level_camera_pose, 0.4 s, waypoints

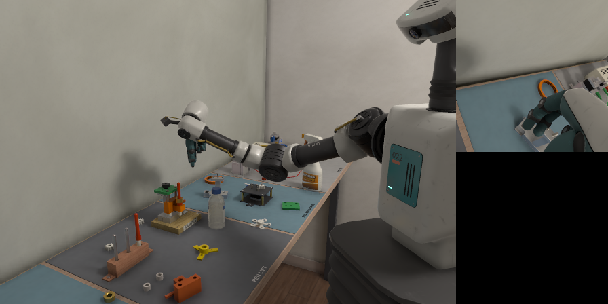R -137 370 1232, 0 100 0, -11 0 99, 39, tips 15 20 124, 24 73 126, 6 74 125, -10 40 66, -21 39 60. Base. Camera 567, 0 26 96, 100 1 0
R466592558500600500489500599039t500500500i500500500m500500500r500500500l500500500 B500500500

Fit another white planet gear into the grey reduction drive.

Ri500501500 B570498580
